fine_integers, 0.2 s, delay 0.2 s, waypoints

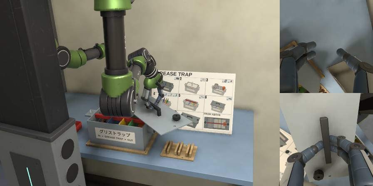R 397 -190 214, -8 3 -100, -82 57 9, 7, tips 0 -12 144, 12 12 146, -12 12 146. L 637 101 171, -4 3 -100, 87 -49 -5, 45, tips 0 32 145, 12 -30 146, -12 -31 147. Base. Camera -701 -666 831, 82 40 -42, 41 -91 -6
39668,-18975,21410,14232,-27311,-1042,728,0,-1225,14438,1151,1204,14635,-1152,1223,14577,63721,10100,17061,-26694,-15618,343,4513,0,3176,14519,1152,-3022,14612,-1151,-3071,14655,0,0,0

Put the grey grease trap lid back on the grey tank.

38562,-3635,20702,21705,-21504,-922,0,0,1836,12584,1152,-1576,13141,-1152,-1256,13332,63710,10047,17038,-26694,-15617,341,4533,0,3183,14514,1152,-3056,14598,-1151,-3129,14638,-42,31,-4
